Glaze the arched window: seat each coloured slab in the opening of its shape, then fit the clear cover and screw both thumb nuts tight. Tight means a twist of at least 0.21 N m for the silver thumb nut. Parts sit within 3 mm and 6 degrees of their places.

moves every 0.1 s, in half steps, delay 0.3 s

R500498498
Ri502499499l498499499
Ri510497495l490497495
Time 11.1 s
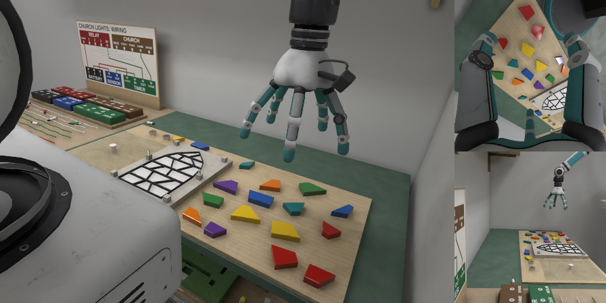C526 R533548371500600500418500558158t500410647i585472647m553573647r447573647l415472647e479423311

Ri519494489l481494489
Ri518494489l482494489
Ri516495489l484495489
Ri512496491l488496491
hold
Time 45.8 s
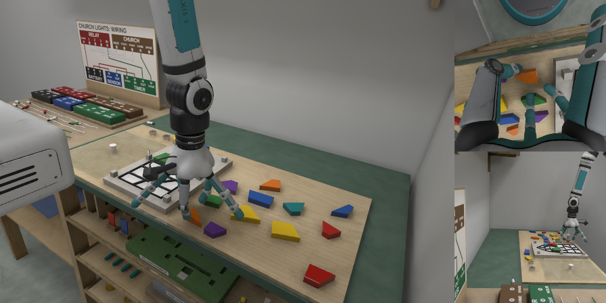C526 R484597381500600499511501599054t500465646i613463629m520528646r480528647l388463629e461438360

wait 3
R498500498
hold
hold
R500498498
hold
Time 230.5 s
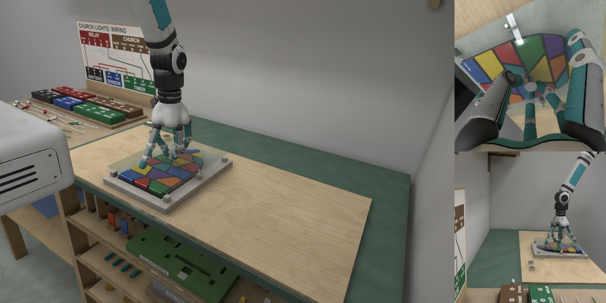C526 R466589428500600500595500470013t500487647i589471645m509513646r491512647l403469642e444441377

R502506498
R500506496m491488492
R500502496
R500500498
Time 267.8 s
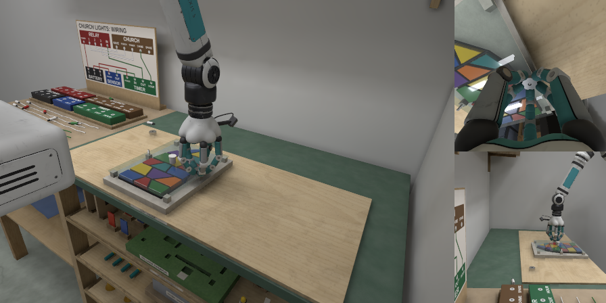C526 R487593415500600500463500407022t500481647i517494646m510515646r489515647l482494646e456443372

hold
hold
R498494498
hold
hold
R500498498
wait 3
R498496498500494500500t500507497i491504495m496494496r504489494l510503495
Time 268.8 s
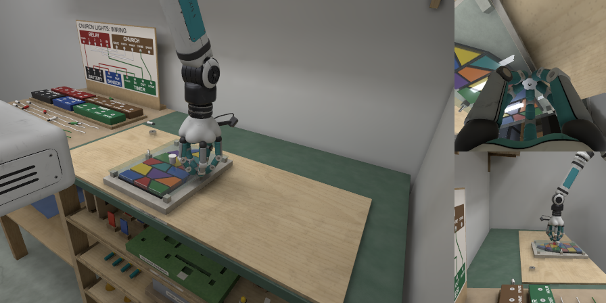C526 R487593415500600500461499408022t500481646i517494646m510515646r489516647l482494646e456443372

R498494498500488500500t500503499i497502498m499497499r502496498l504501498
R498494498500480500500t500499500i500499500m501500500r500501500l499500500
R498494498500468500500i501500500
R500496498500442500500m500501500r499500500l499500500
R500498498500418500500t500500499i500500499m500500499r499501499
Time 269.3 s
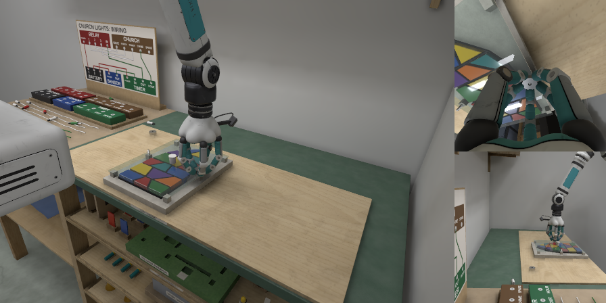C526 R487593415500600499463499407022t500480647i517494646m510515646r489516647l482494646e456443372

R500498498500404500500t500498499i502499499m502501499r498502500l497499500
R500498498500398500500t500496500i503498499m503502499r498503500l496499499
R500498498500396502500t500497500i503498499l497499499
R500498496500396502500i503499500m502503500r499502500l499500500
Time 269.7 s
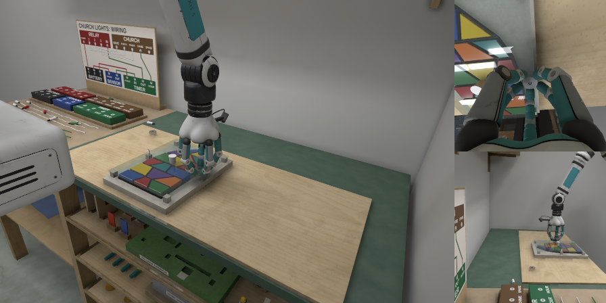C526 R487593415500600499505499400026t500479647i520494647m511517647r488517647l480493647e456443372

R500498496502396500500
R500498498502398500500i501500501l500500501
R502498498500398500500
R502500498500396500500
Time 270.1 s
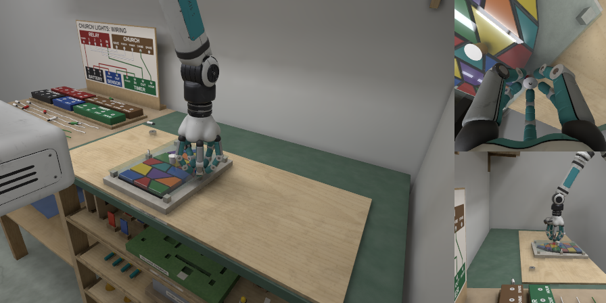C526 R487592415500600499573499431032t500475646i523492646m514519646r486519647l477492646e456443372

R500500498500396500500
R500498496500396500500
R500498496500396500500
R500498498500396500500
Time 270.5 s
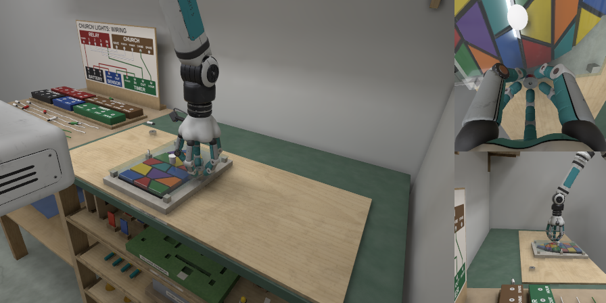C526 R487593415500600500600500501034t500475646i524492647m515520646r486520647l477492647e456443372

R500498498500396500500
R500498498500396500500
R500498498500396500500
R500498498500398500500
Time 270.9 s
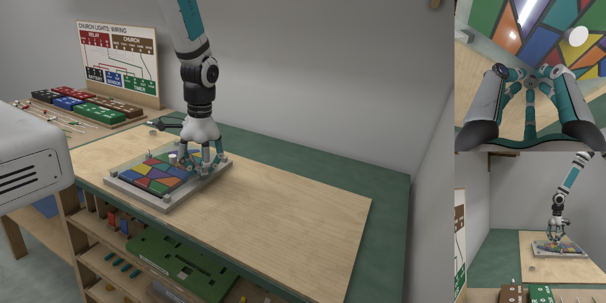C526 R487593415500600500570499571034t500475646i524492647m515520646r486520647l477492647e456443372

R500498498500398500500
R500498496500396500500
R500498496500396500500
R502498498500396500500
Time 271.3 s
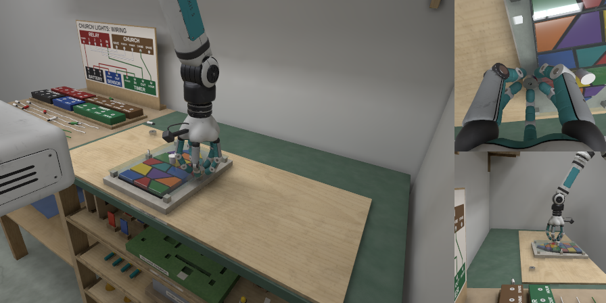C526 R487593415500600500501500600034t500475646i524492647m515520646r486520647l477492647e456443372

R502498498500396500500
R500498498500396500500
R500498498500396500500
R500498498500398500500
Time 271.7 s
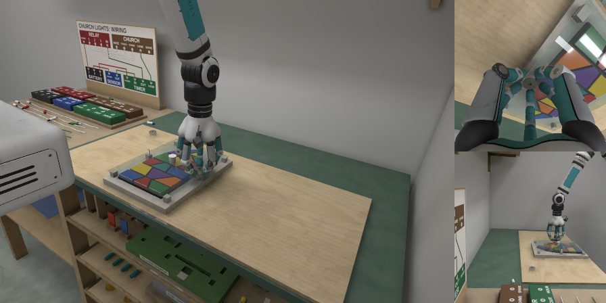C526 R487592415500600500431500572034t500475646i524492647m515520646r486520647l477492647e456443372

R500498498502406500500
R500498498502420500500
R500498496500450500500
R500498498500480500500
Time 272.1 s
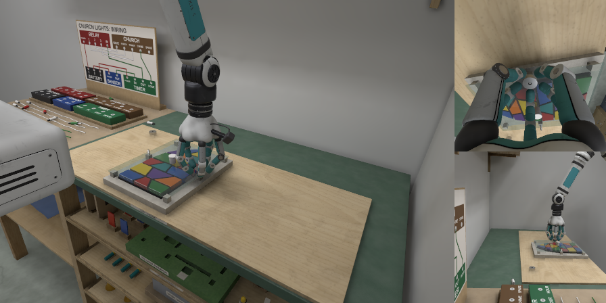C526 R487592415500600499400500504034t500475646i524492647m515520646r486520647l477492647e456443372

hold
hold
hold
hold
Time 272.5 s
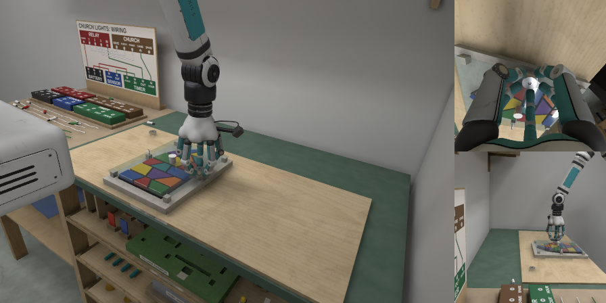C526 R487592415500600500406499465034t500475646i524492647m515520646r486520647l477492647e456443372

R502500496
hold
hold
R500500498
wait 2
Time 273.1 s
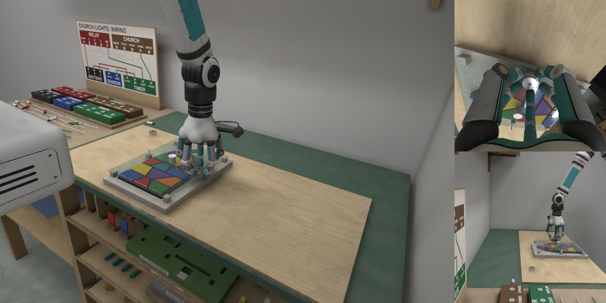C526 R487593415500600500406499465034t500475646i524492647m515520646r486520647l477492647e456443372

R500498498500506500500t500502500i497501500m499499500r502497500l503501500
R500498498500510500500t500506500i494502500m497496500r503496500l505502500
R500498498500514500500t500509501m495493501r503496500l505502500
R500498496500518500500t500504501i495502500r503495500l505502500
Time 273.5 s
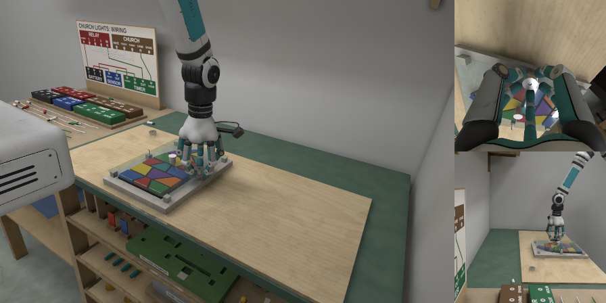C526 R487593415500600500406500465034t500475646i524492647m515520646r486520647l477492647e456443372

R500498496500532500500t500499500m497496500r500499500
R500498496500550500500t500505497i494502497m497496497r503495497l506501497
R500500498500574500500t500512494i487505493m493490493r508488492l514504492
R500500498500594500500t500515493i484506490m491488490r510485490l518505489
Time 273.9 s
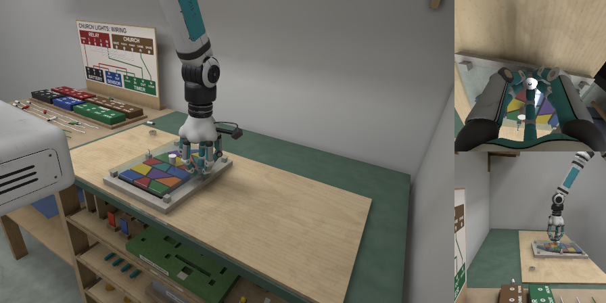C526 R487593415500600500403500477024t500480648i519494648m511516648r488517648l480494648e456443372

R500498498500606500500t500515492i482506489m489486489r511484489l519504488
R500498498500608500500t500516492i481507488m487484488r512482488l521504488
R500496498500606500500t500517490i479508486m486483486r513481486l523504486
R500496498500604500500m486483487
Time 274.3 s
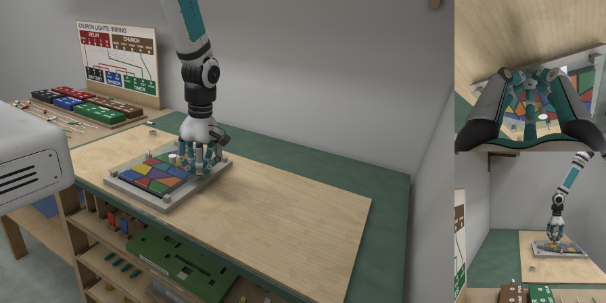C526 R487593415500600500407500536021t500482647i518494647m511514646r489516646l481495647e456443372

R500496498500604500500
R500496498500602500500t500516491
R500496498500602500500
R500496498500604500500l523503487
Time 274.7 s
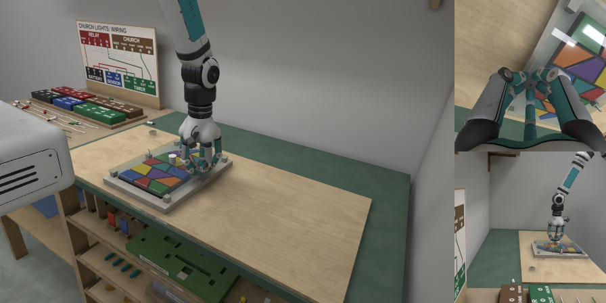C526 R487593415500600500459500591021t500483646i517494646m511515646r489516646l482496646e456443372

R500496498502604500500
R500496498502602500500
R500496498500602500500
R500496496500602500500m486483487l524502486
